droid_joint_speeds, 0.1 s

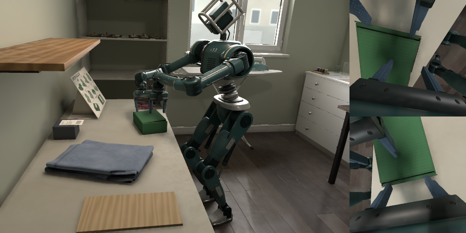R joints 53 35 -63 87 80 -74 -48, 490 -99 76, -1 45 -89, 100 1 -1, 85. L joints 68 12 -85 88 67 -90 -14, 432 -14 85, 3 0 -100, -100 0 -3, 75. Torso joints 378. Base. Camera 900 1477 600, -34 -88 -33, -94 35 4

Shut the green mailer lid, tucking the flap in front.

[0.00, 0.00, 0.00, 0.00, 0.00, 0.00, 0.00, 0.22, -0.07, 0.02, 0.01, -0.08, 0.02, 0.07, -0.05, 0.32, 0.000, 0.000, 0.000, 0.00]
